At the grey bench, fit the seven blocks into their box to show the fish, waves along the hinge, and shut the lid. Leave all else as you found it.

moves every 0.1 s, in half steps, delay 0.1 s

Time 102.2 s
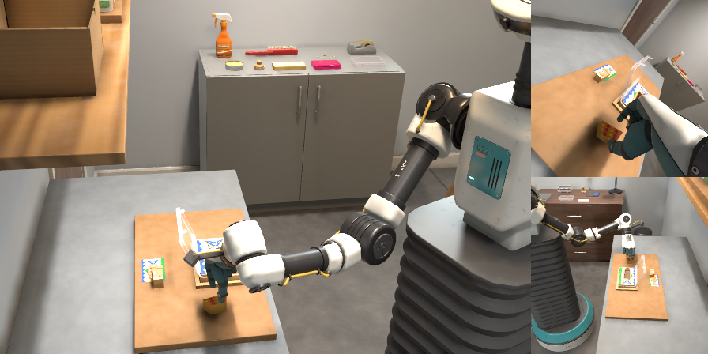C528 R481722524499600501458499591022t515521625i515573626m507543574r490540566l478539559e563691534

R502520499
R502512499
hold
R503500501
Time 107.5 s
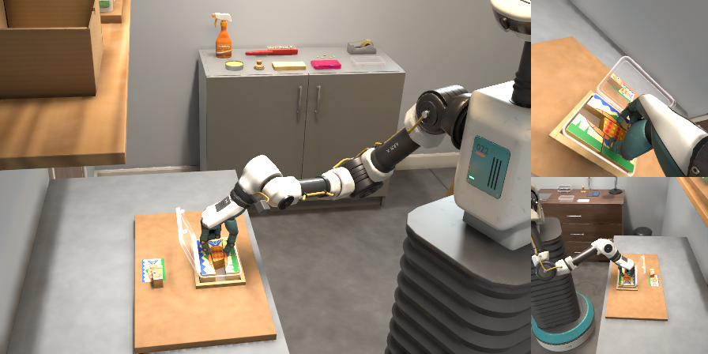C528 R479724566498600502402498479020t516523624i515571626m507544566r490542559l478540553e571695611

hold
R501498497
Rt500498500
Ri500500499
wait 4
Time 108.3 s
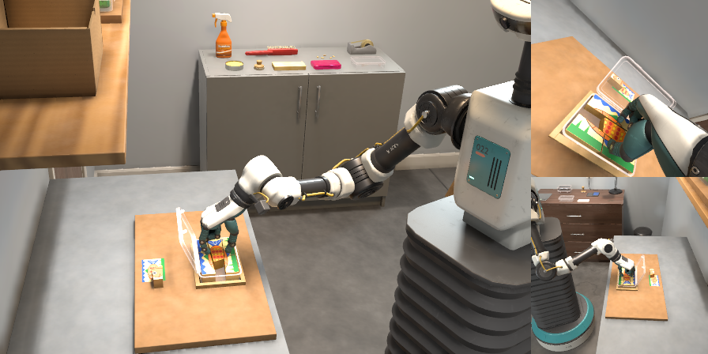C528 R479724566498600502402498479022t516520624i515571625m507544566r490542559l478540553e571695611

Rt501500501
R501498497
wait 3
R502484499
R503464498503500501500t499502500i500502501m499499508r500499507l500499506
R502438496508500502500t499506499i500497500m499499507r500499506l500499505
R500420493515500504500t499508499i500495500m500500502r500500502l500500502
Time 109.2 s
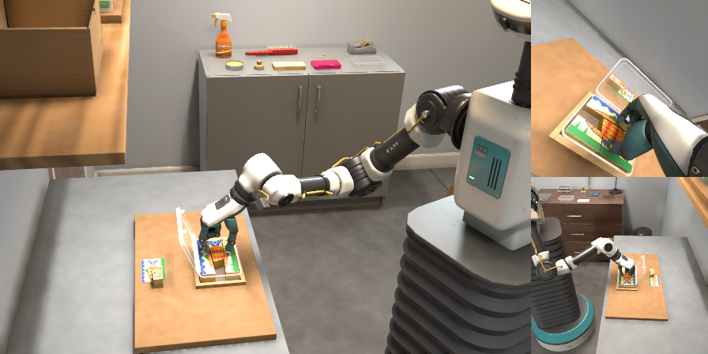C528 R479721566498600503402499479022t516521625i515571625m507544568r490541561l479540555e570694611

R485404486522500507500t500503500i500498500m500500502r500500502l501500502
R468396478526500506500t500499500m500500502
R438408470529500507500l500500501
R415430464531502506500l500500501
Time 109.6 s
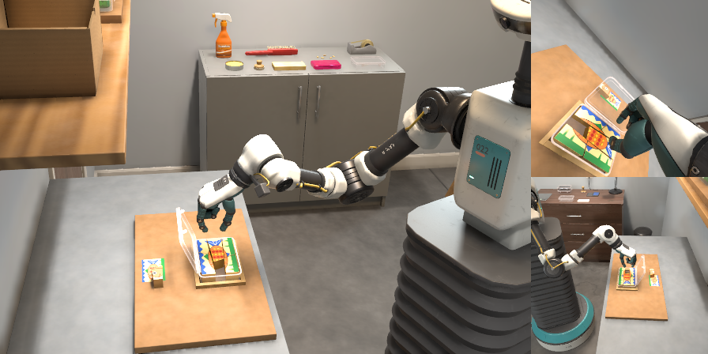C528 R476705565494599515402498479015t515526624i515569625m506543573r491540565l479539559e562695600

R398460458531502506500
R395482456531500506500
R399512455529500507500
R408538454530500508500
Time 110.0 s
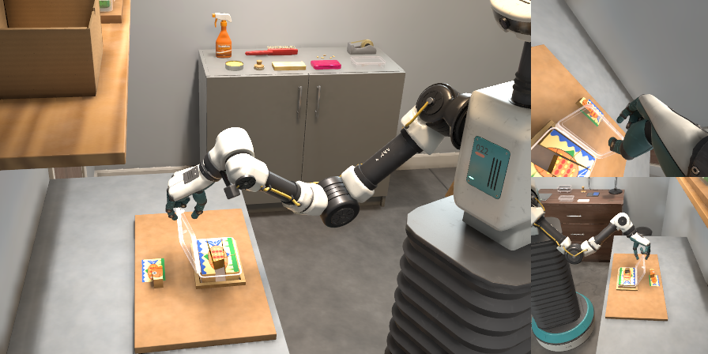C528 R458695558492594533402499479017t515524624i515570625m506543574r490540566l479539560e548691570

R435570455530500508500
R462590456530498508500
R490596464528498510500
R508586473528498510500
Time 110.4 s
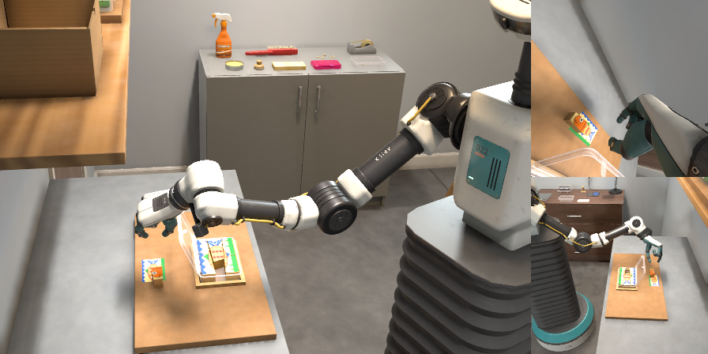C528 R444706550489585551402500479017t515524624i515570625m506543574r490540566l479539560e545685554

R516566481526500509500
R515546487522500507500
R510522493
R506508498
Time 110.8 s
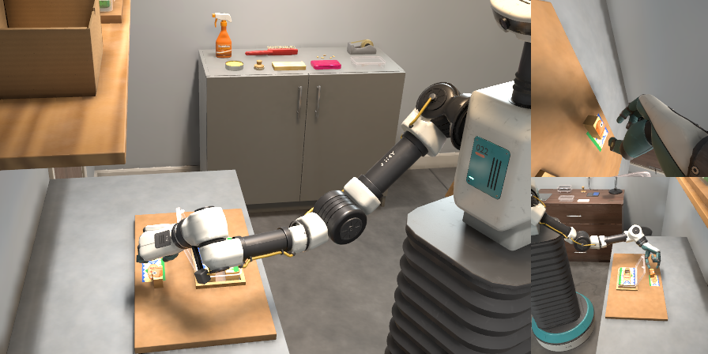C528 R445719546485575565402498479017t515524624i515570625m506543574r490540566l479539560e550688549

hold
hold
hold
hold
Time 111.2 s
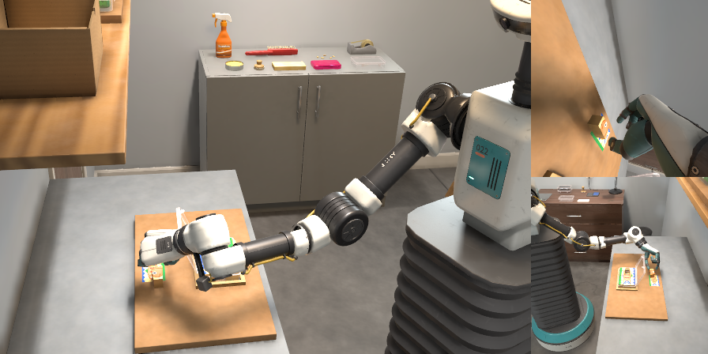C528 R445721546484574566402498479017t515524624i515570625m506543574r490540566l479539560e550688548

R504494502
hold
hold
hold
R502508499
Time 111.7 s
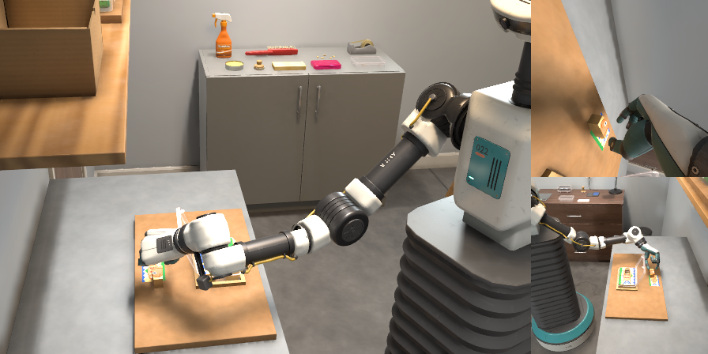C528 R445720547484574566402498479017t515524624i515570625m506543574r490540566l479539560e550688549

R502522499503500501500
R503530498
R503528498
R503520498
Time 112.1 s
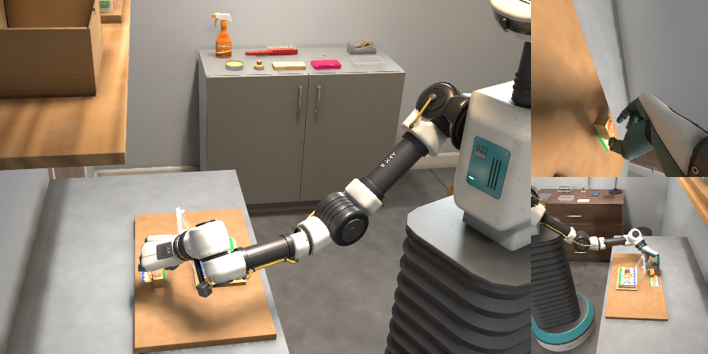C528 R445725546484573567402498479017t515524624i515570625m506543574r490540566l479539560e550688548

R502512499
R502504499
R503498501
hold
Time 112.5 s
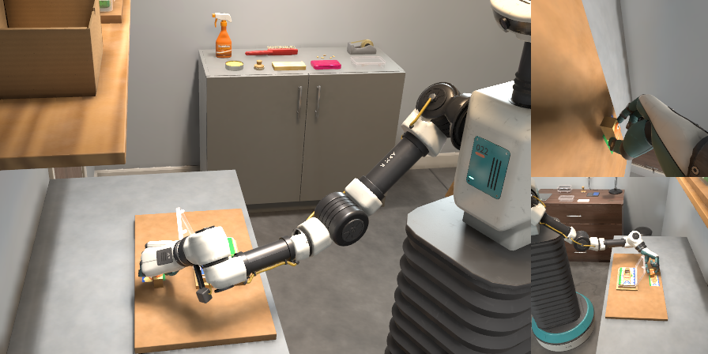C528 R445728546484573567402498479017t515524624i515570625m506543574r490540566l479539560e550688548

Rt500505500i500495500
hold
Ri500495500
Rt500504500i500495500
Rt500501500i500498500
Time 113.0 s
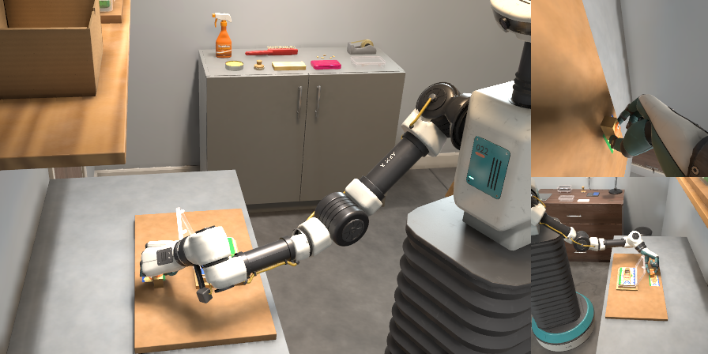C528 R445728546484573567402498479011t515528624i515566626m506543574r490540566l479539560e550688548

Rt500505499i500494498m500500498r500500498l500500498
R503494498m500500497r500500497
R507482493t500507498i501493498m500500497l501500497
R515470483m500500497r500500497
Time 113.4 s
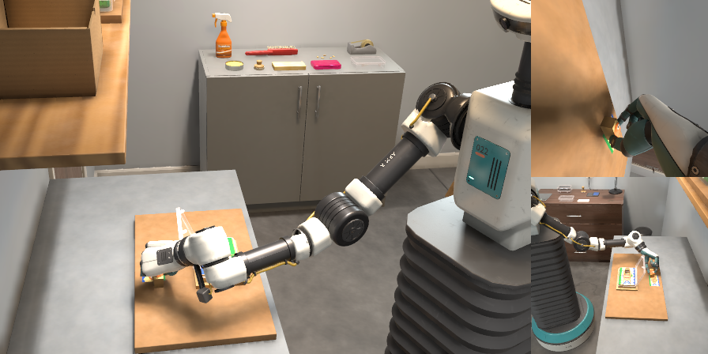C528 R445728546484573567402498479010t515529624i515564625m506543572r491540564l479539558e550688548

R528462466m500500497r499500497l500500498
R543462449500502500500m500500497l500500498
R559466440
R570470442500502500500m500501498r500501498l500501498
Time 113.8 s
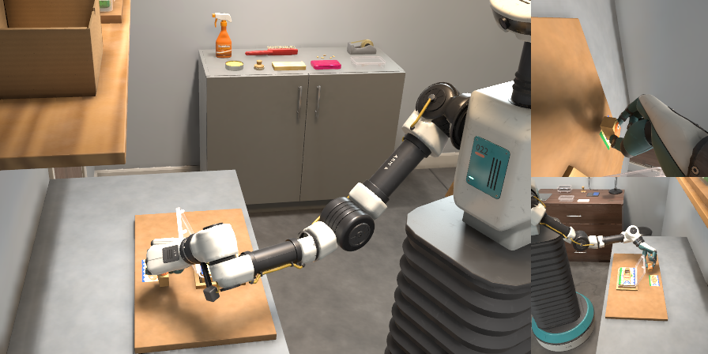C528 R450721539484573567402498479010t515529624i515564625m506543568r490540561l479539556e553690545

R579476456500502500500
R583476472
R584482503
R581484529500502500500
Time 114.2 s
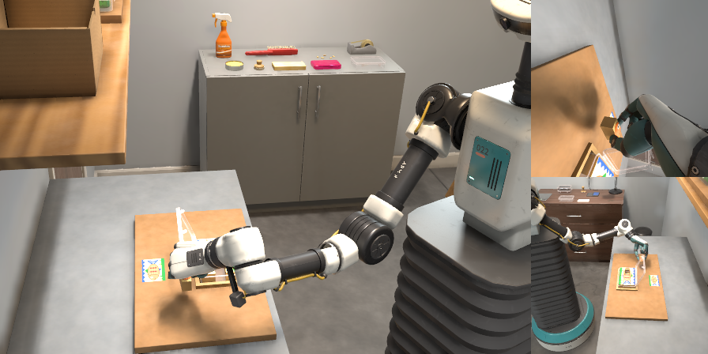C528 R465717532485573566402498480010t515529624i515564625m506544567r490541559l478540554e564695540

R570488556
R556490571502504499500
R540496577
R530502572
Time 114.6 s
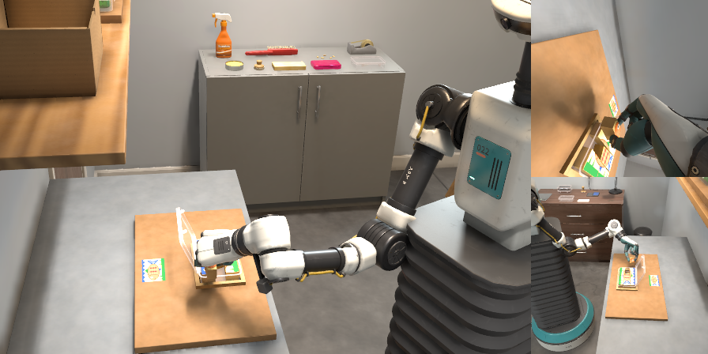C528 R478716543486573567402498481010t515529624i515564625m506544567r490541559l478540554e575703546

R520506554500502500500
R514508539
R508506519
R505502507
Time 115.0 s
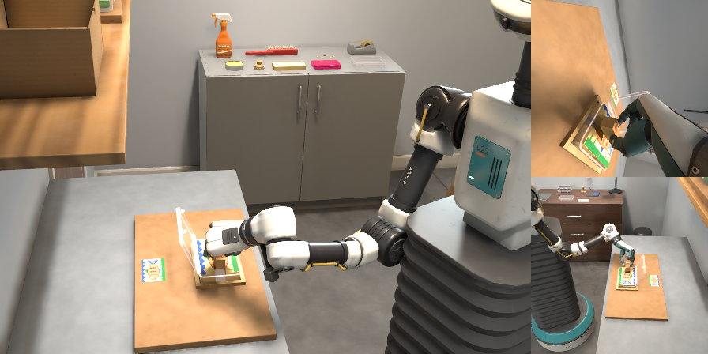C528 R481718553486573567402498482010t515529624i515564625m506544567r490541559l478540554e579707555

hold
hold
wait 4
R502502499
R502506499500502500500
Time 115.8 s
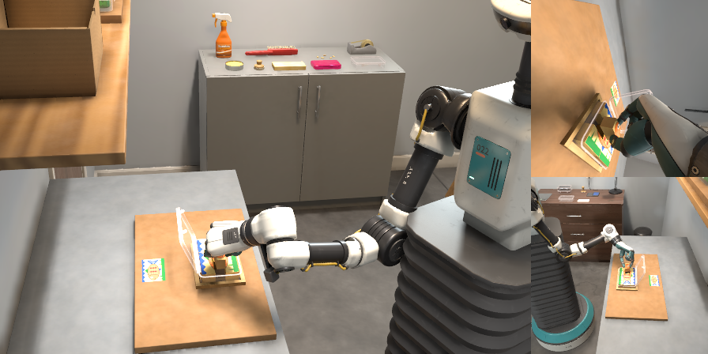C528 R481718553487573567402498482010t515529624i515564625m506544567r490541559l478540554e579707556

R502510499
R502512499
R502516499
R503516501
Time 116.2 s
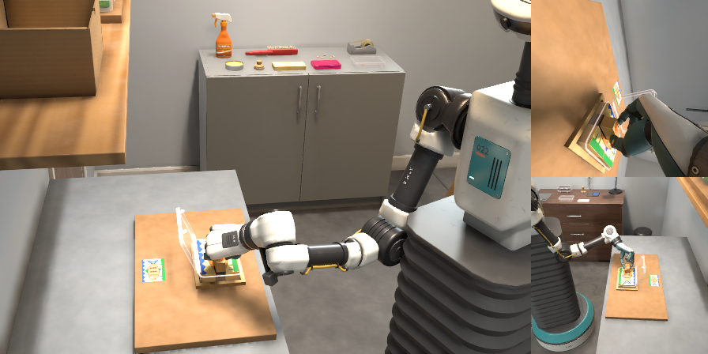C528 R481721553487573567401498483010t515529624i515564625m506544567r490541559l478540554e579707556

R503514501
R503512501t501505499i501495499
R502508499t500502500i500498500
Rt500499500i500501500
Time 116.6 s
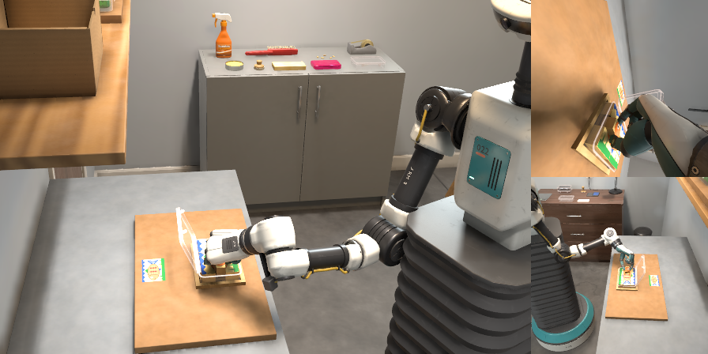C528 R481724553487573567401498483010t515529624i516564625m506544567r490541559l478540554e580708557

Rt500497500i500503500
Rt500496500i500504500
hold
hold
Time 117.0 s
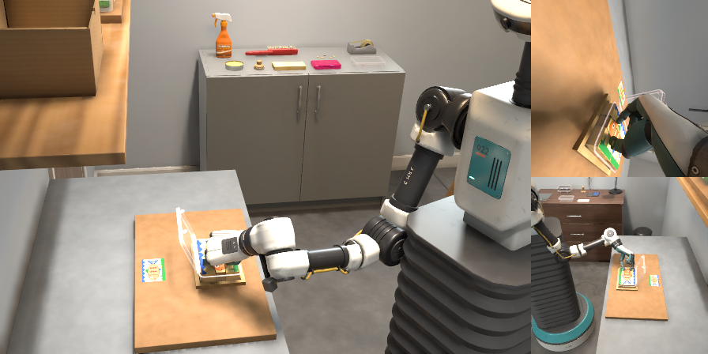C528 R481724553487573567401498483015t515526624i515568626m506544567r490541559l478540554e580708557

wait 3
R500482500
R498464501498500501500
R493446505490498507500m500500502r500500502l500500502
R490444507481498511500t500506500i500494500m500499508r500499507l501499506
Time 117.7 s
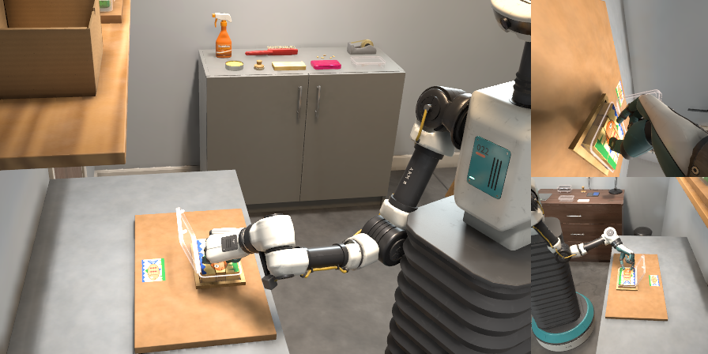C528 R481722553487573567401498483017t515525624i515569626m506544567r490541559l478540554e579708557

R485440510471498518500m500499507
R479440512465498519500i500494500
R474440515464498522500t500501500i500497499
R470440516464496522500t501505499i501493498m500500498r500500498l500500498
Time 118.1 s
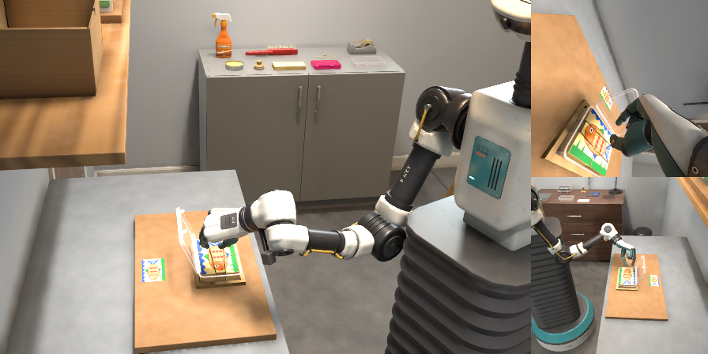C528 R477711554479582553402486483008t515530624i515563626m506543574r490540566l479539560e576707562

R465442517464496522500t500501499i500497499m499500500r500500499l500500499
R459444518463496523500t501504499i501495499m500500498r500500498l500500498
R452448518463498523500m500500497r500500497l500500498
R445454519465498524500l500500497
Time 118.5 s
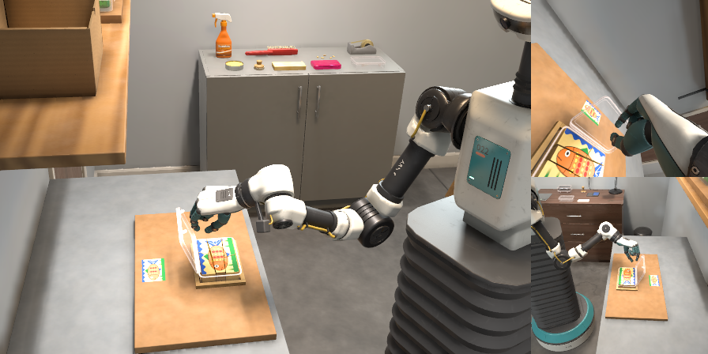C528 R470701557465588532406468487003t515533623i516558624m506543573r490540565l479539558e571706575

R438464519465498524500t500497501i499504501m500500503r500500502l500500502
R436478517467496525500t499498501m500500502r500501503l500500502
R449496513470496523500i499505501m500500502
R465506509475498520500m500500501r500500501l501500501
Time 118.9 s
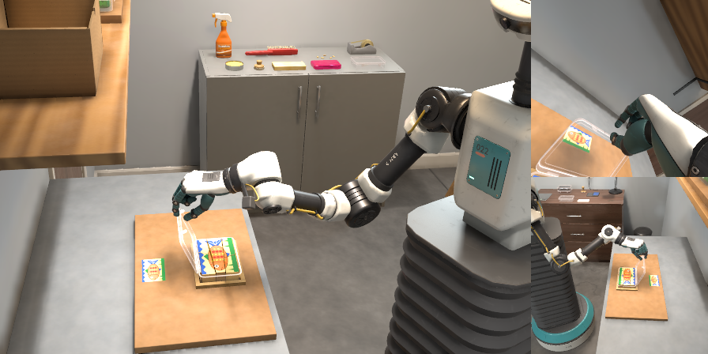C528 R457695560451587511413452495004t516533624i516559625m506543573r490540565l478539558e565701589

R485506503484498511500
hold
R502496499
hold
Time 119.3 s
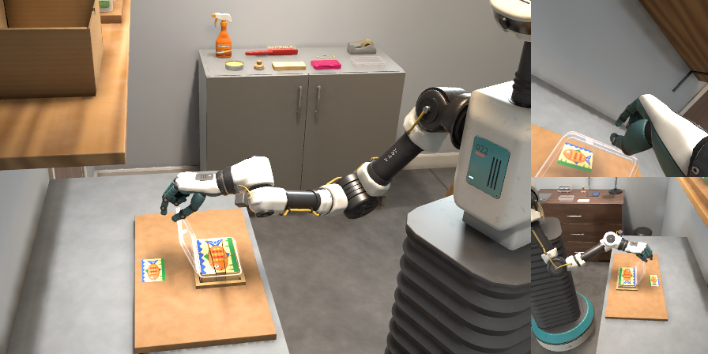C528 R452696561444583500417444500005t515532624i516561625m506543574r490540566l479539559e566700595

hold
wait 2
Rt514505500i499511502m500500505r500500502
Rt538522491i500538499m498511532r499500517l500498505
Rt548539477i503563486m496554551r496527548l496506528
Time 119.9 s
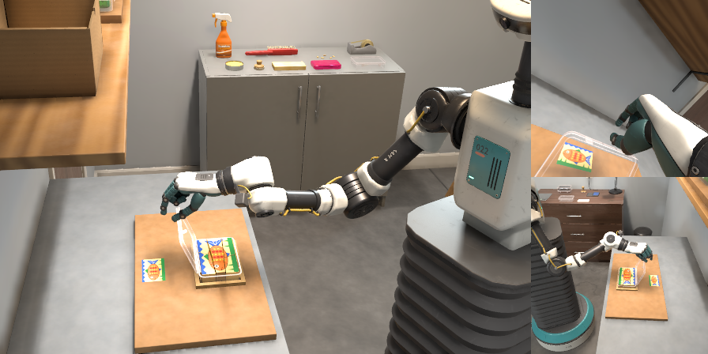C528 R452696561444583500417444500005t518533625i515564626m506543575r490540566l479539559e566699595

Rt535551462i510565473m496597529r492578546l488540544
Rt504553456i509544473m500596494r493597515l476574525
Rt492535470i508520483m502557476r496576483l482572499
Rt492515487i503503497m502511492r500525488l495539487
